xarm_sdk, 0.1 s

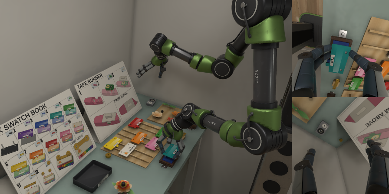R 617 -268 1032, 43 -4 -90, 53 82 22, 126, tips 0 -75 146, 12 74 147, -12 74 147. L 308 118 871, 0 0 -100, 100 10 0, 42, tips 0 29 145, 12 -28 146, -12 -31 146. Base. Camera -7 1119 1675, 37 -81 -46, -88 -46 9
right.set_servo_cartesian([616.6, -268.0, 1031.8, 166.5, 22.1, 142.2])
right.set_gripper_position(850)
right.move_thumb(0.0, -74.9, 145.6)
right.move_index(11.5, 73.7, 146.7)
right.move_middle(-11.5, 73.7, 146.7)
left.set_servo_cartesian([308.1, 118.3, 871.5, -180.0, 0.0, 95.6])
left.set_gripper_position(280)
left.move_thumb(0.0, 29.2, 145.0)
left.move_index(11.5, -28.3, 146.1)
left.move_middle(-11.5, -30.6, 146.2)
base.move(0.0, 0.0, 0.0)

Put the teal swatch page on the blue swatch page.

right.set_servo_cartesian([616.5, -268.1, 1031.9, 166.5, 22.1, 142.2])
right.move_thumb(0.0, -74.8, 145.6)
right.move_index(11.5, 73.6, 146.8)
right.move_middle(-11.5, 73.6, 146.8)
left.set_servo_cartesian([308.0, 118.3, 869.2, -179.9, 0.0, 95.6])
left.set_gripper_position(181)
left.move_thumb(0.0, 18.3, 142.4)
left.move_index(11.5, -20.3, 144.3)
left.move_middle(-11.5, -22.3, 144.5)
base.move(-0.1, 0.2, 0.0)
